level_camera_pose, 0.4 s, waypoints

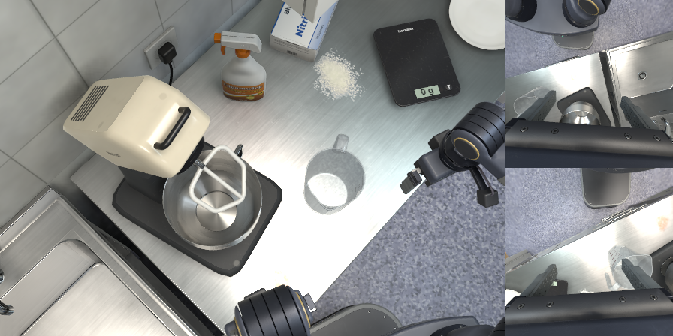R 340 985 279, 0 100 0, -90 0 -44, 110. L 24 869 9, 0 100 0, -90 0 -44, 110. Camera 1272, 0 96 28, 100 0 0
R585746320500600500410500456110 L506717252500600500410500456110

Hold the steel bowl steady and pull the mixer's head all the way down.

R583746321497600501412498453070 L506716254497600501409497458070
